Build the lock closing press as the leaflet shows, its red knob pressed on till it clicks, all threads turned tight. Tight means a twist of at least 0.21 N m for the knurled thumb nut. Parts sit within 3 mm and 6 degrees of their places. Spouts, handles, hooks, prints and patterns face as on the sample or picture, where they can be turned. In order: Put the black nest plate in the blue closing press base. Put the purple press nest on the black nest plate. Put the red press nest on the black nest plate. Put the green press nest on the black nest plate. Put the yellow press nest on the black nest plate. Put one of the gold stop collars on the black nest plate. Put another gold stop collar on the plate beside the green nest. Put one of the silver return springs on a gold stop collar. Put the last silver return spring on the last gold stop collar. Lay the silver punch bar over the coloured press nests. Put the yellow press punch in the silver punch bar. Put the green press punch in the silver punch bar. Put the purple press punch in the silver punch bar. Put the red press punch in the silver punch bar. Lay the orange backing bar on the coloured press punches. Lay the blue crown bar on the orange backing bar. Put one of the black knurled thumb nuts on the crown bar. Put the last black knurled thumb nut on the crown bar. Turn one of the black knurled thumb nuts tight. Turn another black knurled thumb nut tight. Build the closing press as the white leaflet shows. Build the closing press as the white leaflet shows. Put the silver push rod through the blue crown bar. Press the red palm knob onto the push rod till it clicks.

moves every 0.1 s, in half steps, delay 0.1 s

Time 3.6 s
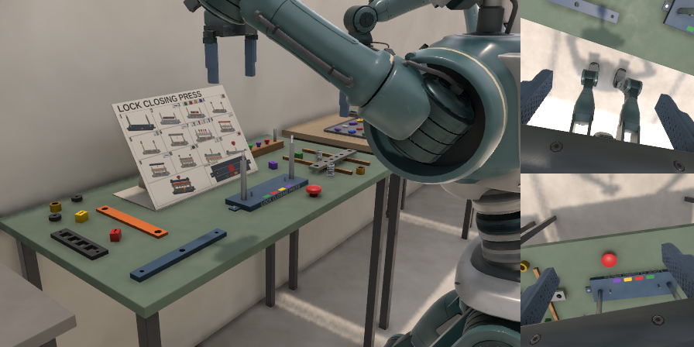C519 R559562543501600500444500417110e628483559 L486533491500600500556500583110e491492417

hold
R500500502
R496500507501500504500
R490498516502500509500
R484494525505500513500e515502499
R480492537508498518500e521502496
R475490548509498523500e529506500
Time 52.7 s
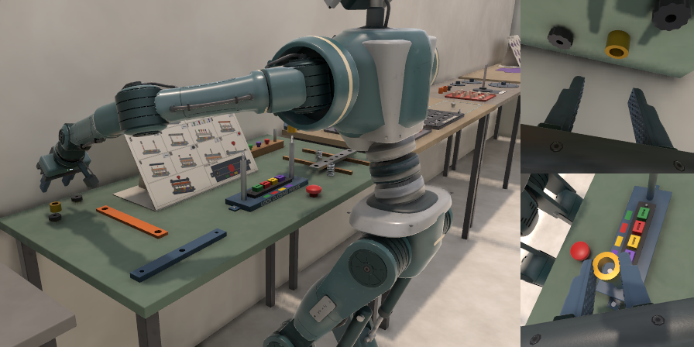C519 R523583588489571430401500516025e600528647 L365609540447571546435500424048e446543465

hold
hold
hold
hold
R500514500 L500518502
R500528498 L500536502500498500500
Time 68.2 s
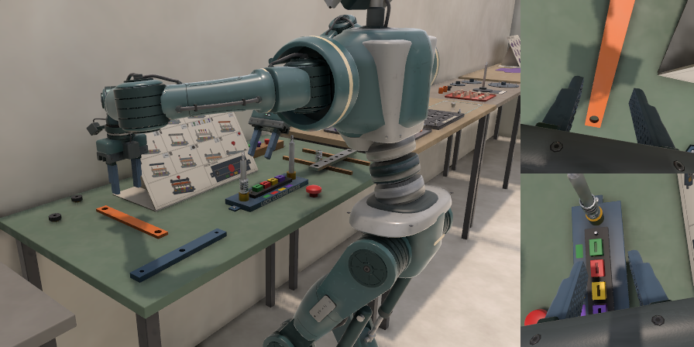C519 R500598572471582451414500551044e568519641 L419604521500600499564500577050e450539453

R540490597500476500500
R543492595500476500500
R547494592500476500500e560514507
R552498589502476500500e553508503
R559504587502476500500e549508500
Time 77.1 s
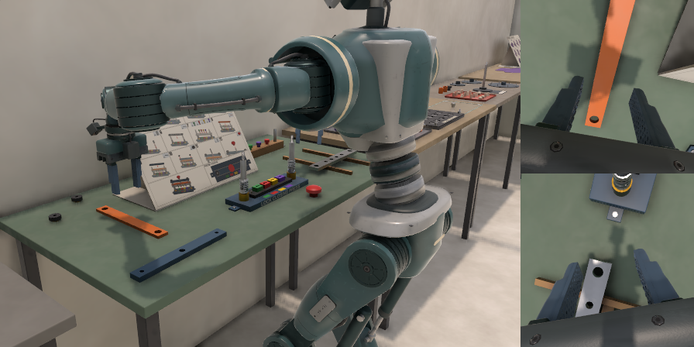C519 R539601612492594467403500524056e612527645 L419604520500600499564500577050e449538453

R554498555523530491500
R556500555523530489500
R556500553521530488500
R554502553519530488500
R553508550519528488500
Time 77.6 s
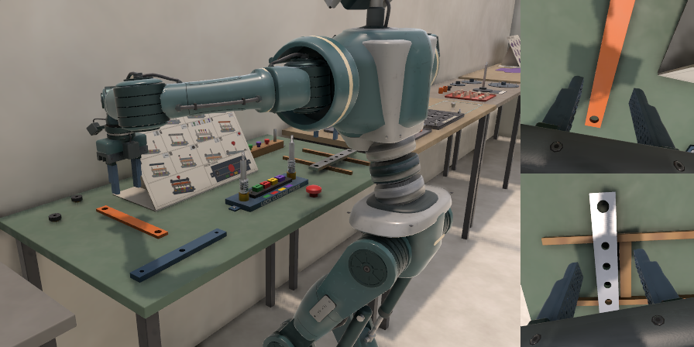C519 R554601627495599490414501551056e629531639 L419604520500600499564500577050e449538453

R541518540515520489500
R525526524510514492500
R512518511
R503506503
hold
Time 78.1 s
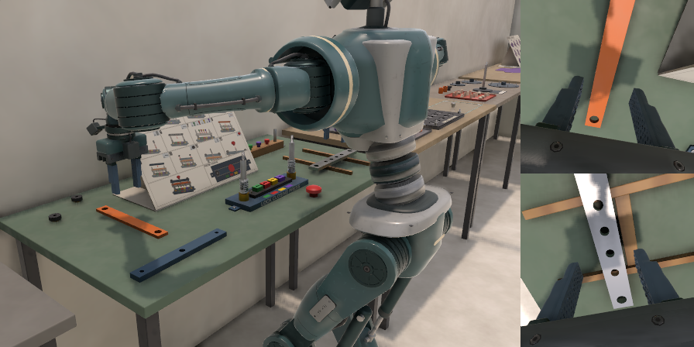C519 R562605635501600500422501563056e635534636 L419604521500600499564500577050e449538453

R500500500
R500504500
R498526500
R498552500
R498560500
R498558498500500502500
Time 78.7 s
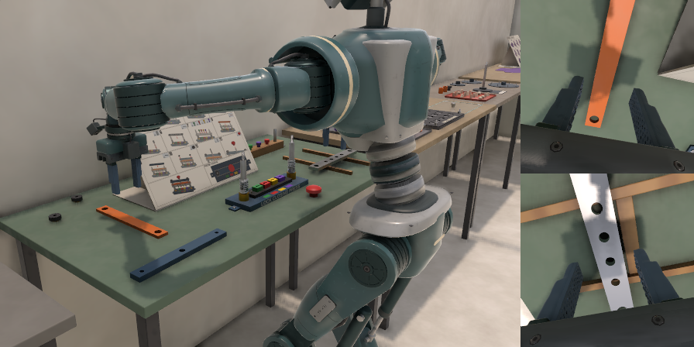C519 R562613635501600500422501562056e633534637 L419604521500600499564500577050e449538453

R498548498e489512506
R500538500e493514505 Le502506500
R500520500e496508499
hold
hold
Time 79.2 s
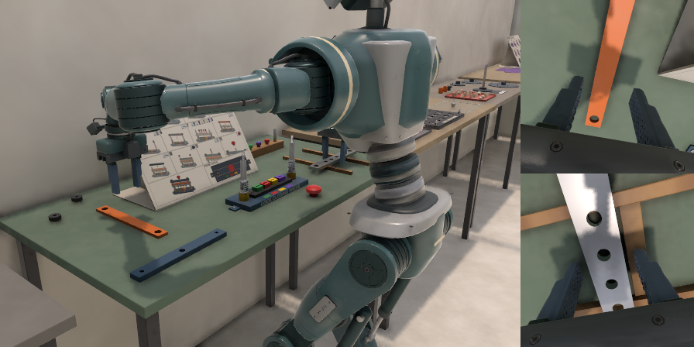C519 R562623634500600499422500562056e630536638 L419603521500600499564500577050e449539453

R500500502500500500460
R500500500500500500460
R500500500500500500460
R500500500500500500460
R500500500500500500464
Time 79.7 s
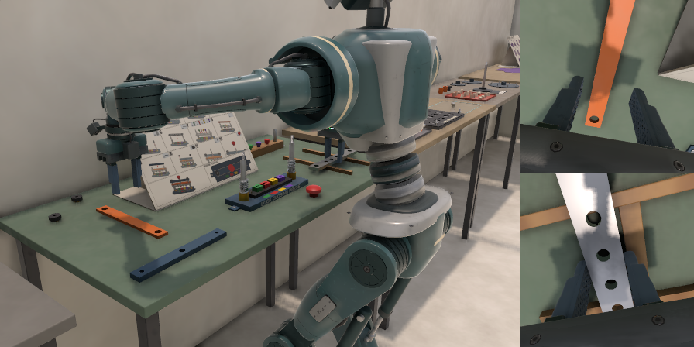C519 R562623634500600499422500562036e630536638 L419604520500600499564500577050e449538453

hold
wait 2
R494476499
R485450495
R468434489
R453426482
